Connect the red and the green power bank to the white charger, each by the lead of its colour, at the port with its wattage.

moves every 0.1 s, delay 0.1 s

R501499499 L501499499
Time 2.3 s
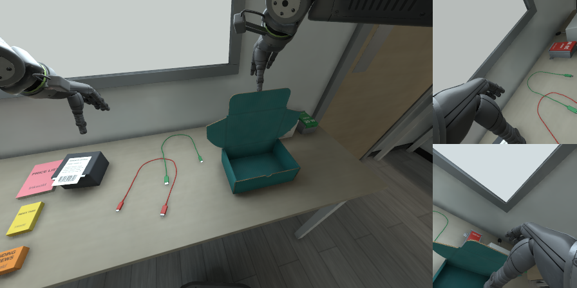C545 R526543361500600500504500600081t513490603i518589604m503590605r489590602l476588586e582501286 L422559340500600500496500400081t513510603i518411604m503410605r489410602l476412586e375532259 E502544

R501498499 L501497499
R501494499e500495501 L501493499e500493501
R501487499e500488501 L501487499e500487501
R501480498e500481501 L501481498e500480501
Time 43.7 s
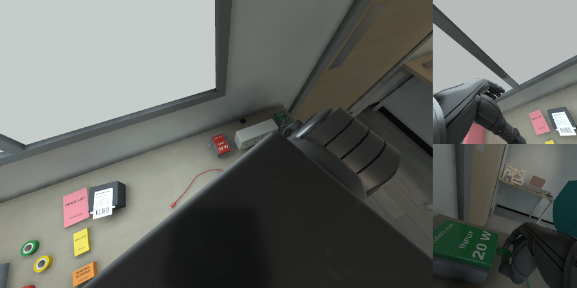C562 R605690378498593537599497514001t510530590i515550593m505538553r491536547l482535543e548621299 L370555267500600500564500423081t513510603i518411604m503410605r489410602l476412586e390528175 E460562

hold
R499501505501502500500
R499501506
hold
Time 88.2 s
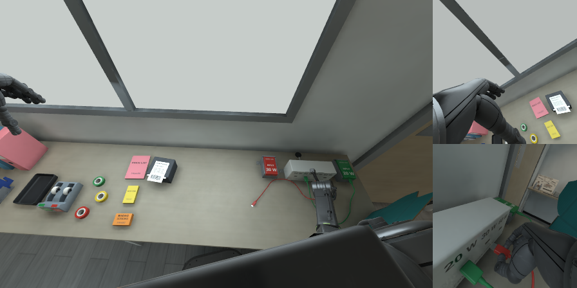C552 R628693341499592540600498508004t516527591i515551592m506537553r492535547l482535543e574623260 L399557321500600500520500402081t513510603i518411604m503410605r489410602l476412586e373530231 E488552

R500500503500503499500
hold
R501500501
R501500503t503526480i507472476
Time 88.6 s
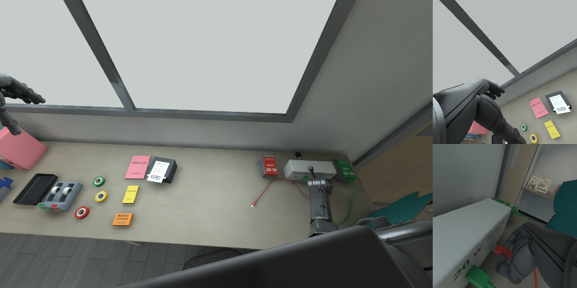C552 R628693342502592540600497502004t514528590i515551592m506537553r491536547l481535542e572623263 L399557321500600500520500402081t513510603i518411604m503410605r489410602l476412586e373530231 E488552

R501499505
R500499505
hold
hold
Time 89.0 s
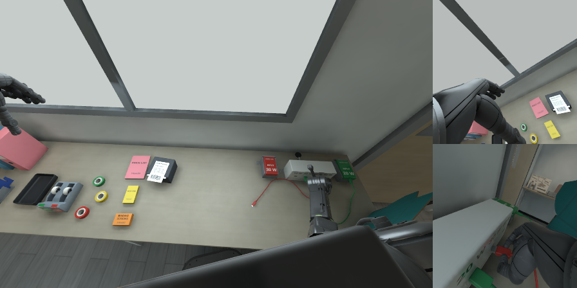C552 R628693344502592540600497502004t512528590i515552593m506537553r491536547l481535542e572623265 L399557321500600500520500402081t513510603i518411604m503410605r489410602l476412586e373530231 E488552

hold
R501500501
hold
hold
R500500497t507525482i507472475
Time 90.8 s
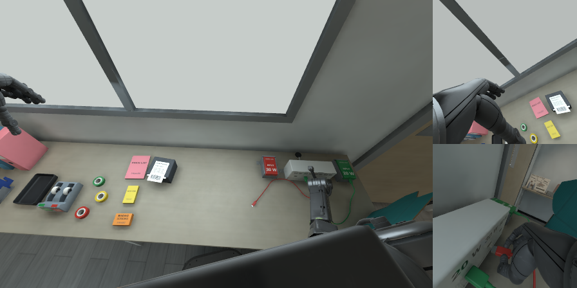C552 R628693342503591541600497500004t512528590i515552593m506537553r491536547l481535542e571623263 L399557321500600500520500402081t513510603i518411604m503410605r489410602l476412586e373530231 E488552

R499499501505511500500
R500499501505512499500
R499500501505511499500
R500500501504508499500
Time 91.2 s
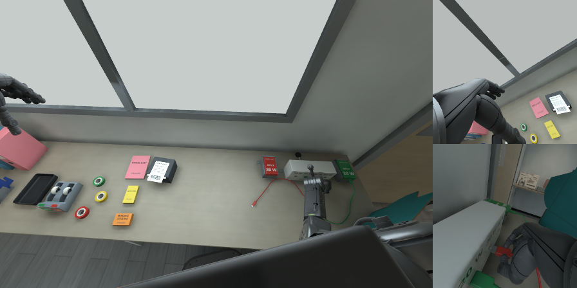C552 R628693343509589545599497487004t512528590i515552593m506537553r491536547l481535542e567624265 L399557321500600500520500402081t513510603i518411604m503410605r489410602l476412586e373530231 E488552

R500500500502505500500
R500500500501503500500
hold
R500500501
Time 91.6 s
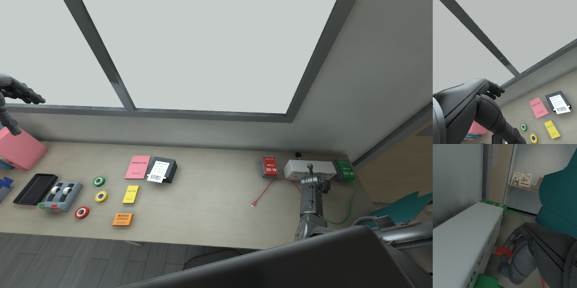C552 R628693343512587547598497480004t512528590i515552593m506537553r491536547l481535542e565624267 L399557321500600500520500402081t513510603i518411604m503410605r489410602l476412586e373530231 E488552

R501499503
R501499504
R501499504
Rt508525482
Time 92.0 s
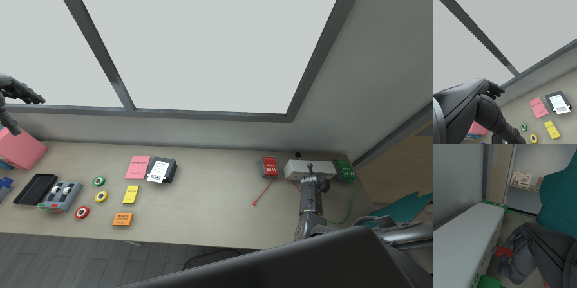C552 R628693344512588547598497480004t512528590i515552593m506537553r491536547l481535542e565624269 L399557321500600500520500402081t513510603i518411604m503410605r489410602l476412586e373530231 E488552

hold
hold
R500500504500505500500
R500500506500510500500
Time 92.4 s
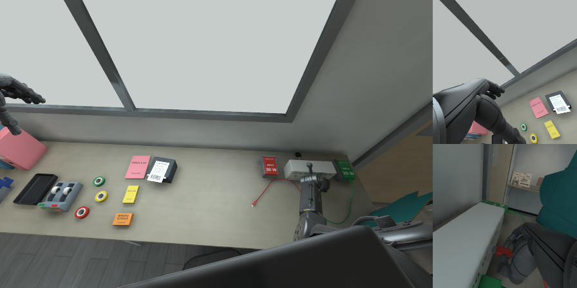C552 R628693345513588547598497480004t512528590i515552592m506537553r491536547l481535542e566624270 L399557321500600500520500402081t513510603i518411604m503410605r489410602l476412586e373530231 E488552

R501500507500511500500
R501500508501509500500
R501500507501506500500
R502499506
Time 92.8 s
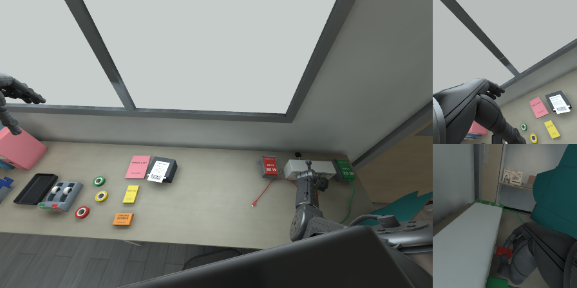C552 R628693346518587545595497468004t512528590i515552592m506537553r491536547l481535542e565622275 L399557321500600500520500402081t513510603i518411604m503410605r489410602l476412586e373530232 E488552

R502500504500501500500t506527480i507471475
hold
hold
hold
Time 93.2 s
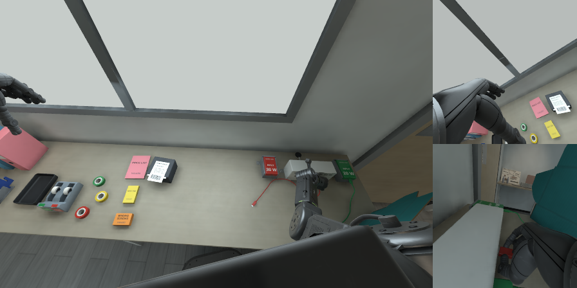C552 R628693347519587545594497467004t511529590i515552593m506537553r491536547l481535543e565622276 L399557321500600500520500402081t513510603i518411604m503410605r489410602l476412586e373530231 E488552

R502500500500495500500t508526481i507472477
R502500500500491500500t507522486i506475481m500500501r500500501l500500501
R502500500500492500500t505509495i502487492m500500505l501497502
R501500499t504497500i500501498m500499507r501497505l501498506
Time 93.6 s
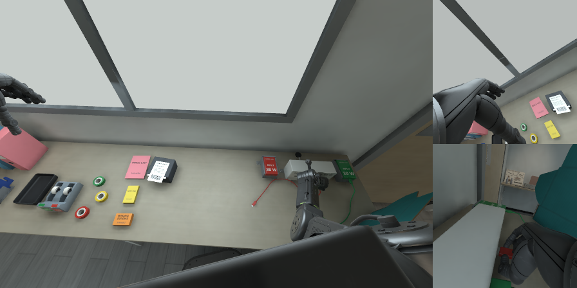C552 R628693347516587546596497473004t511528590i515552593m506537554r491536548l481535543e565622275 L399557321500600500520500402081t513510603i518411604m503410605r489410602l476412586e373530231 E488552

Rt504495501i500504499m500500506r500498507l501498506
R500501499500499500500t503494501i500505499m500500505l500500505
R500501494499495501500i499504500l500500503
R501502488499489502500t500498500i500501500r500500502l500500502
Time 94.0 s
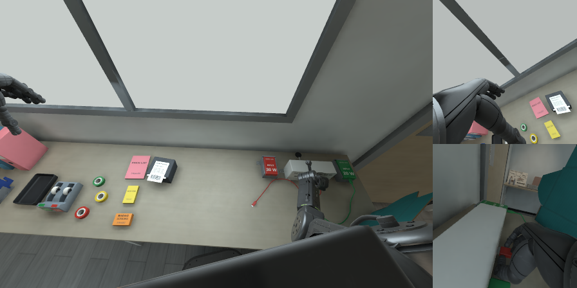C552 R628693346515587546597497475010t515524590i515556591m506537561r491534554l482533549e565623273 L399557321500600500520500402081t513510603i518411604m503410605r489410602l476412586e373530231 E488552

R500502484498486503500
R500502484498485503500
R500501489499490502500
Rl500500499
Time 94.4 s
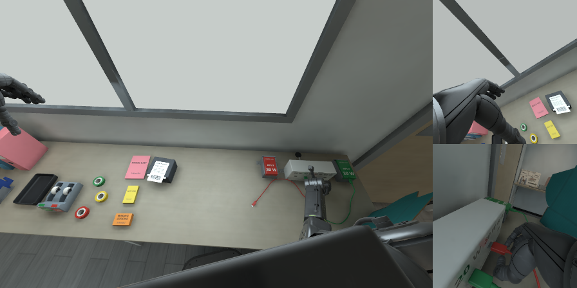C552 R628694341504589546600500492011t515523590i515556591m506537562r491534556l482533551e567624265 L399557321500600500520500402081t513510603i518411604m503410605r489410602l476412586e373530231 E488552

hold
Rt500501500
hold
hold
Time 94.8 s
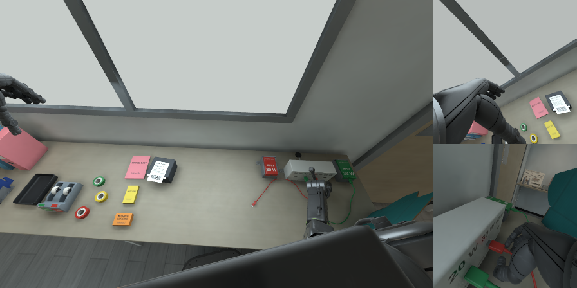C552 R628694341503589546600500494011t515523590i515556591m506537562r491534556l482533550e568624263 L399557321500600500520500402081t513510603i518411604m503410605r489410602l476412586e373530231 E488552

R502499498t500502500i500497500
R503500497t500504500i500495500
hold
Rt500503500i501495500
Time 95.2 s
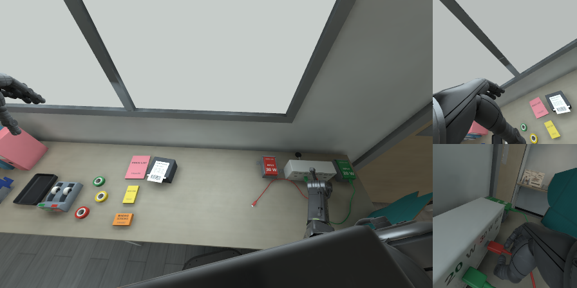C552 R628694340503589546600500494007t515525590i515553592m506537562r491534556l482533550e568624263 L399557321500600500520500402081t513510603i518411604m503410605r489410602l476412586e373530231 E488552

R500500499t500502500i501495500
R499500500i501495500
R499500503t500503498i501495497
R499500506t501513493i502487492m500500498r500500498l501501498
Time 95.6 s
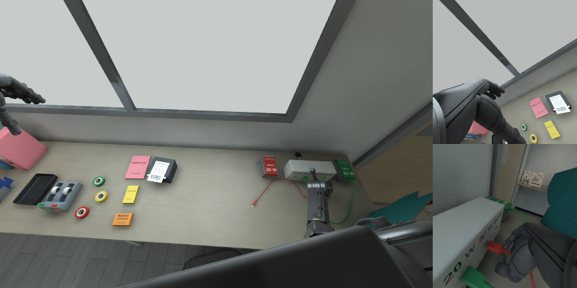C552 R628694340503589546600500493003t515527590i516548592m506537562r492534556l482533550e568624263 L399557321500600500520500402081t513510603i518411604m503410605r489410602l476412586e373530231 E488552

R499500508t502518490i503483488m500500497
R499500510t503519489i504482488r500500497
R499499512t503521486i504480485m500500497l501500498
R500499512t504524484i505478483r500500498
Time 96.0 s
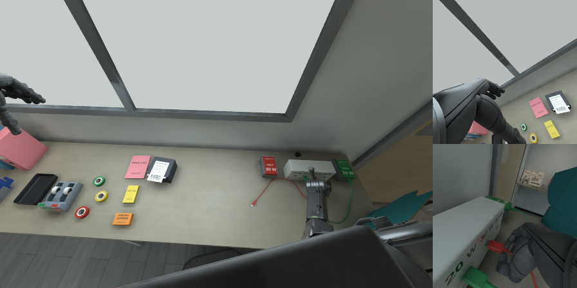C552 R628695342503589546600500493000t514530589i516547590m506537559r492534553l482534548e568624265 L398557321500600500520500402081t513510603i518411604m503410605r489410602l476412586e373530232 E488552

R500499512t505525481i506476480m500500497r500500498l500500498
Rt505525481r500500498l500500498
Rt505525481i506475479m500500497r500500498
Rr500500498l500500498
hold
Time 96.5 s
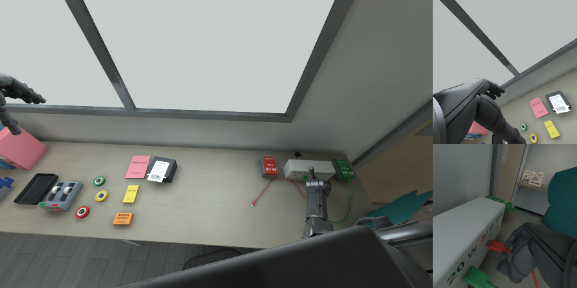C552 R628695343503589546600501493000t513531589i515548591m506537555r492534550l482533545e568624267 L399557321500600500520500402081t513510603i518411604m503410605r489410602l476412586e373530233 E488552

Rt506525481i507474479m500500498r500501498l500501498
R499499515
R499499517
R499499517
Rm500501499r500501499l500501500
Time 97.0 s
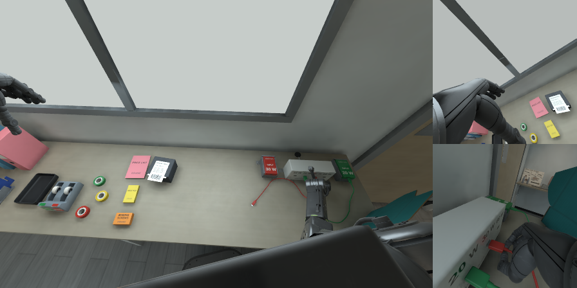C552 R628694344503589546600501493000t513531589i515548591m506537553r492535548l482534543e568624268 L398557322500600500520500402081t513510603i518411604m503410605r489410602l476412586e373530233 E488552

hold
hold
hold
R500500506t505523483i506476481m500500501e504500498
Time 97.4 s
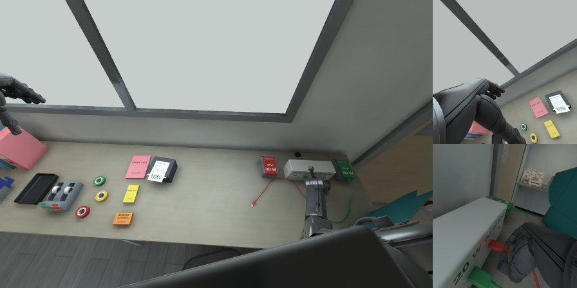C552 R628694344503589546600501493000t514531589i515548591m506538552r492536548l482535543e568624268 L399557322500600500520500402081t513510603i518411604m503410605r489410602l476412586e373530233 E488552

R499500499t503512493i503487492m500499504r500500501l500500501e503501491
R499500498t501497500i500502499m500499506r500499505l500499503e501501492
Rt500491501i499509501m500498507r500499504l501498504
Rt499490501i499510501m500499506l500499503
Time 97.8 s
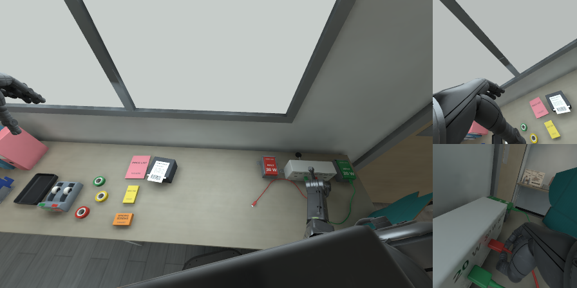C552 R627695342503589546600500493000t515530589i515549590m506537557r492535550l482535545e569624263 L398557321500600500520500402081t513510603i518411604m503410605r489410602l476412586e372530231 E488552

Ri498510501m499500505r500498503
Rt500497500r500498504l500500501
Ri500501500r500499504l500500502
Ri500498500l501499503
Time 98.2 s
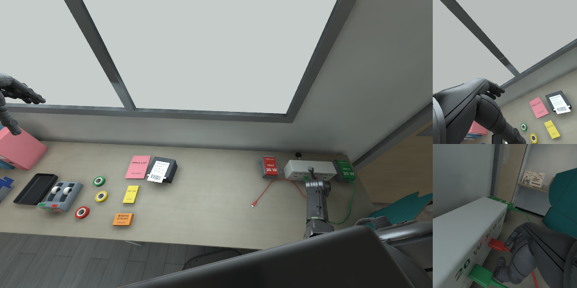C552 R627694342503589546600500494014t514521590i514560591m505536563r492533554l482534547e569624264 L399557321500600500520500402081t513510603i518411604m503410605r489410602l476412586e373530231 E488552

Ri500497500r500501501
hold
R499498499500499500500t500498500i500501500r499501500
R494489500500497500500
R487480500500493500500e502503479
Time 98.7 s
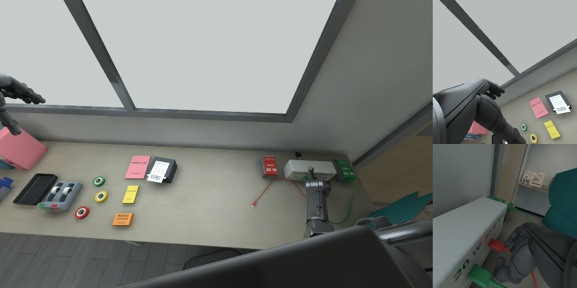C552 R627694342503589546600500494013t515521590i514558591m505537563r492533556l482533550e569624263 L399557321500600500520500402081t513510603i518411604m503410605r489410602l476412586e373530231 E488552

R478474502500482500500e511501467
R470474503500472500500e522496461
R464476503500465500500r501500500e532490461
R461479503500462500500
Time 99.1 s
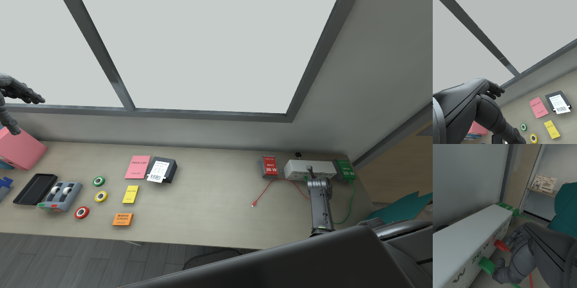C552 R620686342495589545599499512016t514520590i514559592m505537563r491534556l482533550e572624253 L399557321500600500520500402081t513510603i518411604m503410605r489410602l476412586e373530231 E488552

R460481504500461501500
R459482504499461501500
R458483504499461501500
R458483504499461500500
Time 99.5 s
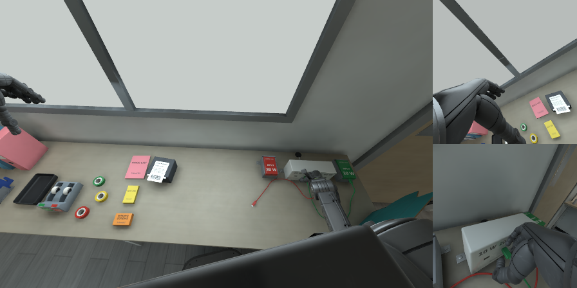C552 R605679344476589538583499556016t515520590i514559591m505537563r492534556l482533550e586618243 L399557321500600500520500402081t513510603i518411604m503410605r489410602l476412586e373530231 E488552

R458484504500461500500
R457484503500462501500
R456484504500462501500
R456485504499462501500
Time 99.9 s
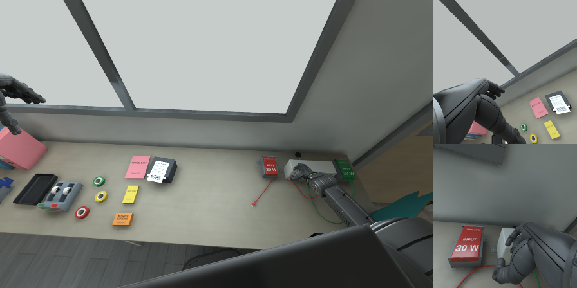C552 R588673346462590522548499588016t515520590i514559591m505537563r492534556l482533550e604605247 L398557321500600500520500402081t513510603i518411604m503410605r489410602l476412586e373530231 E488552

R458485503499463500500
R462486502499465500500
R465486502500467499500e509462551
R466485504500468499500e498485534
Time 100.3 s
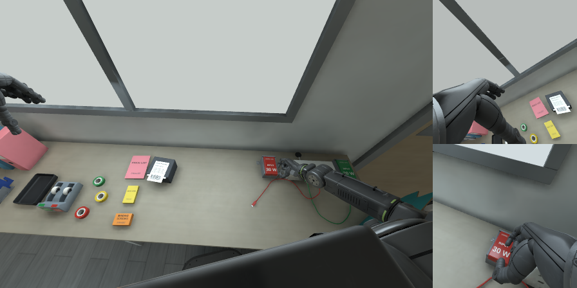C552 R571669347456590501503500600016t515520590i514559591m505537563r492534556l482533550e615588266 L398557321500600500520500402081t513510603i518411604m503410605r489410602l476412586e372530231 E488552

R458484504501466500500e488507522
R451483505501463501500
R447484505501462501500
R445485506501462500500
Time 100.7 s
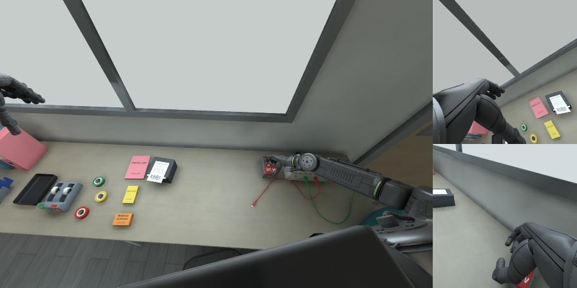C552 R557664347460590484462500593016t515520590i514559591m505537563r492534556l482533550e612587277 L399557321500600500520500402081t513510603i518411604m503410605r489410602l476412586e372530231 E488552

R445486506501465500500
R448488505501470500500
R456490503500478499500
R467493502
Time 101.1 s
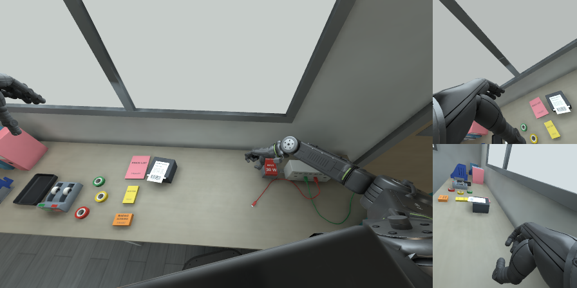C552 R538660349471591469426500568016t515520590i514559591m505537563r492534556l482533550e601595287 L399558321500600500520500402081t513510603i518411604m503410605r489410602l476412586e373530230 E488552

R479496501500496500500
R490498500
hold
hold
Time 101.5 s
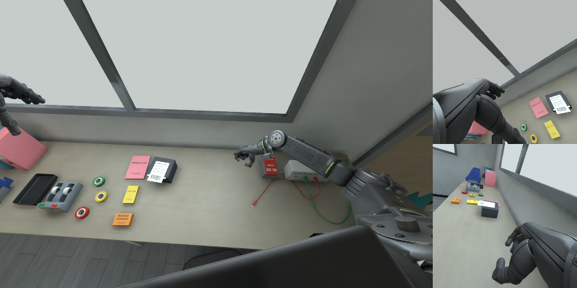C552 R528658350475591466420500559016t515520590i514559591m505537563r492534556l482533550e596597292 L399557321500600500520500402081t513510603i518411604m503410605r489410602l476412586e373530230 E488552

hold
hold
B496499496
B483497485
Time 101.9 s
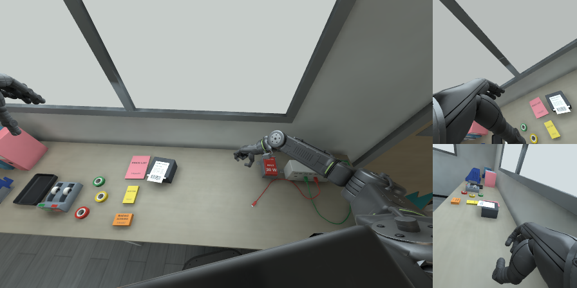C552 R528658350475591466420500560016t515520590i514559591m505537563r492534556l482533550e596597292 L399558321500600500520500402081t513510603i518411604m503410605r489410602l476412586e373530230 E488552

B468495470
B458493461
B457493461
B466494469
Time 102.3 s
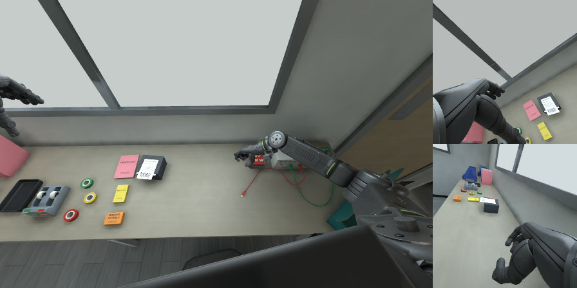C552 R529658349475591466420500560016t515520590i514559591m505537563r492534556l482533550e595596294 L399557320500600500520500402081t513510603i518411604m503410605r489410602l476412586e372531229 E488552

B482497483
hold
hold
hold
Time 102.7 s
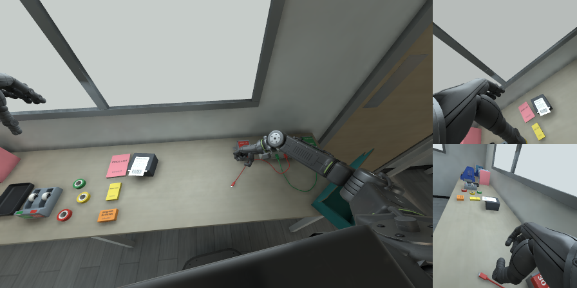C552 R527658351474591466420499560016t515520590i514559591m505537563r492534556l482533550e594597294 L398557322500600500520500402081t513510603i518411604m503410605r489410602l476412586e372530233 E488552

hold
hold
hold
hold
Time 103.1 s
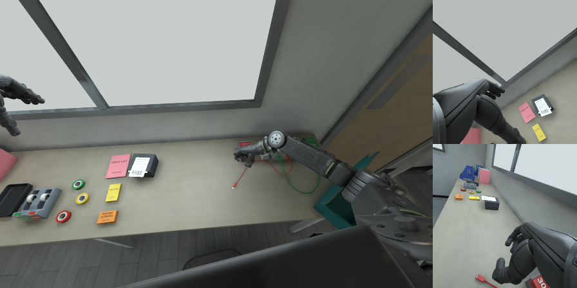C552 R528658350475591466420500560016t515520590i514559591m505537563r492534556l482533550e596597292 L399557320500600500520500402081t513510603i518411604m503410605r489410602l476412586e372530230 E488552

hold
hold
hold
hold
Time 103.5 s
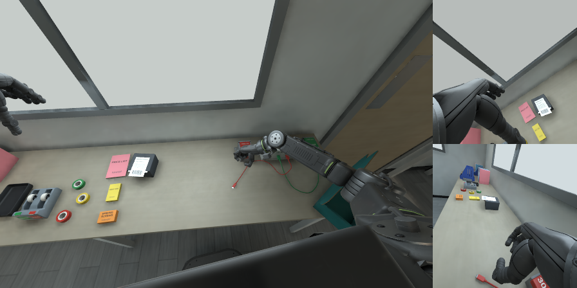C552 R528658350475591466420500560016t515520590i514559591m505537563r492534556l482533550e596597292 L399558321500600499520499402081t513510603i518411604m503410605r489410602l476412586e373530230 E488552

hold
R501502498e498504501 L501502498e500502502
R500510500e498511501 L500511500e500509502
R500519500e498519501 L500520500e500517501
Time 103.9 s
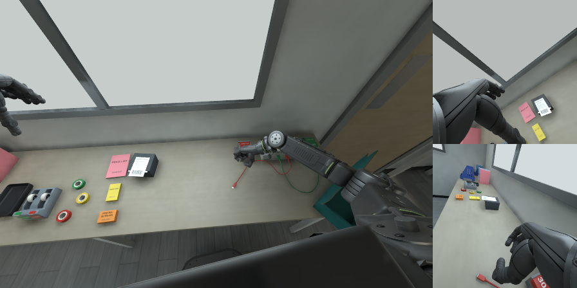C552 R528658350475591466420500560016t515520590i514559591m505537563r492534556l482533550e596597292 L399558321500600500520500402081t513510603i518411604m503410605r489410602l476412586e372530231 E488552

R500525500e498524501 L500525500e500523501
R500526499e498525501 L501525499e500524501
R500521499e500523501 L501521498e500522501
R501513499e501517501 L501513498e501515501
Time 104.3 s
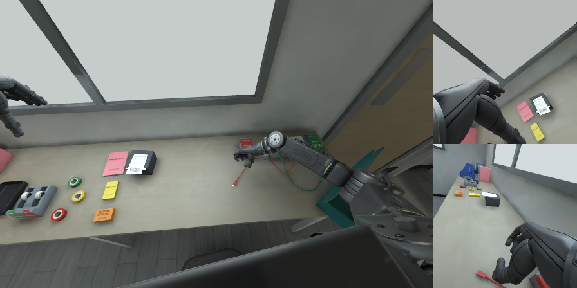C552 R528659350475591466420500560016t515520590i514559591m505537563r492534556l482533550e595596292 L399559321500600500520500402081t513510603i518411604m503410605r489410602l476412586e373529230 E488552

R501505499
hold
hold
hold
R499513497
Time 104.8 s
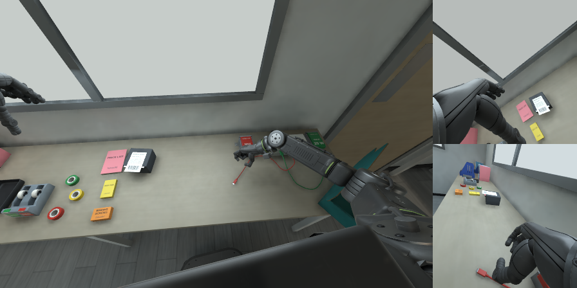C552 R528658350475591466420500560016t515520590i514559591m505537563r492534556l482533550e596597292 L399557321500600500520500402081t513510603i518411604m503410605r489410602l476412586e373530230 E488552

R498528496
R497546494
R497556493
R496557492500499500500
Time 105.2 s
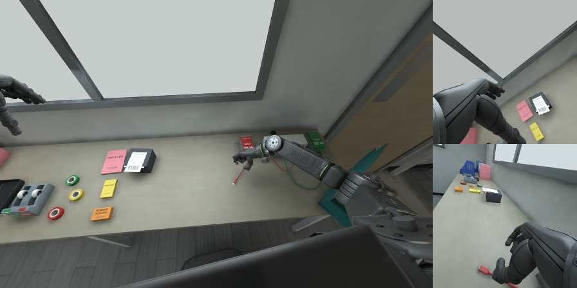C552 R527666349474590466420500560016t515520590i514559591m505537563r492534556l482533550e592601292 L399558321500600500520500402081t513510603i518411604m503410605r489410602l476412586e373530230 E488552

R496550494
R497538494
R498527495 L501499498
R499514496
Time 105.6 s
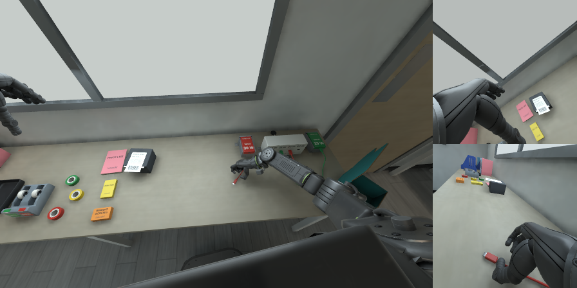C552 R526685347474590465419500559016t515520590i514559591m505537563r492534556l482533550e580609291 L399558321500600500520500402081t513510603i518411604m503410605r489410602l476412586e373530230 E488552

hold
R501501499
hold
hold
hold
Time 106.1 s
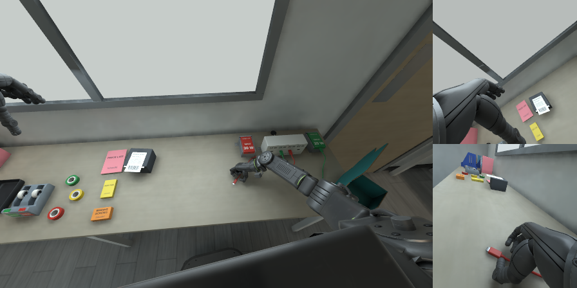C552 R526689346475590466419500559016t515520590i514559591m505537563r492534556l482533550e578610291 L399557321500600500520500402081t513510603i518411604m503410605r489410602l476412586e373530230 E488552

R500499498
R499500497500501500500
R498501495
R498502494500502500500
R498502494501502500500
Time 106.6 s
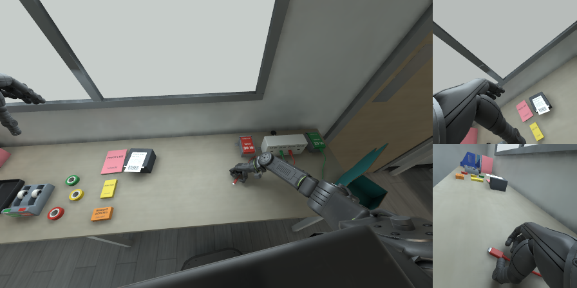C552 R525690345475590466420500560016t515520590i514559591m505537563r492534556l482533550e578610291 L399557321500600500520500402081t513510603i518411604m503410605r489410602l476412586e373530230 E488552

R499503495501502500500
R499505496
R499505497500501500500
R500504499
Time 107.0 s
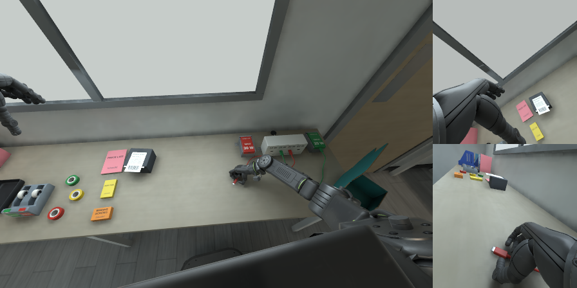C552 R524691344474591467421500561016t515520590i514559591m505537563r492534556l482533550e579611289 L399557321500600500520500402081t513510603i518411604m503410605r489410602l476412586e373530230 E488552

R501504499
R500503499
R500503499
R500504499
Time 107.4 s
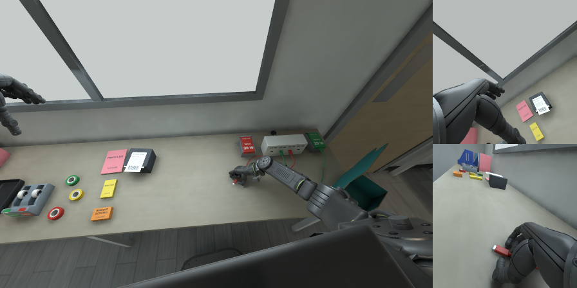C552 R524693344474591467421500562016t515520590i514559591m505537563r492534556l482533550e577612289 L399557321500600500520500402081t513510603i518411604m503410605r489410602l476412586e373530230 E488552

hold
R501499499t499500500
Rt499500501
hold
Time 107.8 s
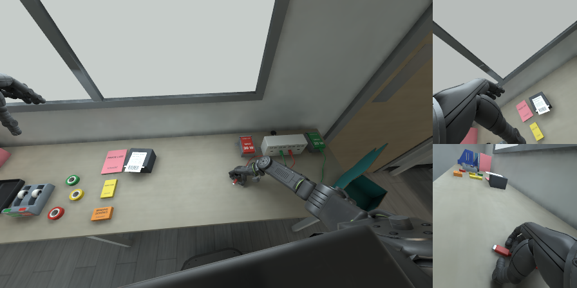C552 R524693344474591467421500562016t514520590i514559591m505537563r492534556l482533550e576612289 L399558321500600500520500402081t513510603i518411604m503410605r489410602l476412586e373530231 E488552

hold
hold
hold
Rt500503500i500497500
R500499499t500505500i500495500
